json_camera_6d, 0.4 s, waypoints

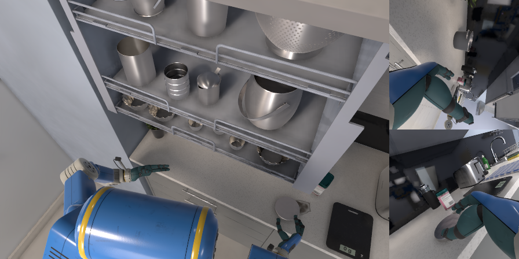R 399 396 1175, -4 -64 77, 98 -15 -8, 59, tips 16 15 125, 21 89 128, 4 89 125. L -168 183 1241, 80 -11 -59, -59 4 -80, 96, tips 15 13 123, 22 -106 124, 4 -107 125. Base. Camera 1264, -4 -57 -82
{"right": {"position": [0.399, 0.396, 1.175], "rotation": [-0.169, -0.757, -0.632, 0.985, -0.154, -0.079], "gripper": 0.059, "thumb": [0.016, 0.015, 0.125], "index": [0.021, 0.089, 0.128], "middle": [0.004, 0.089, 0.125]}, "left": {"position": [-0.168, 0.183, 1.241], "rotation": [-0.113, -0.993, 0.033, -0.592, 0.040, -0.805], "gripper": 0.096, "thumb": [0.015, 0.013, 0.123], "index": [0.022, -0.106, 0.124], "middle": [0.004, -0.107, 0.125]}, "base": [0.000, 0.000, 0.000]}

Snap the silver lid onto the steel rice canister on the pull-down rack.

{"right": {"position": [0.406, 0.419, 1.184], "rotation": [-0.139, -0.747, -0.650, 0.990, -0.112, -0.082], "gripper": 0.083, "thumb": [0.015, -0.001, 0.124], "index": [0.021, 0.095, 0.126], "middle": [0.004, 0.095, 0.125]}, "left": {"position": [-0.167, 0.183, 1.241], "rotation": [-0.113, -0.993, 0.033, -0.592, 0.040, -0.805], "gripper": 0.096, "thumb": [0.016, 0.013, 0.123], "index": [0.021, -0.106, 0.124], "middle": [0.004, -0.107, 0.125]}, "base": [0.000, 0.000, 0.000]}
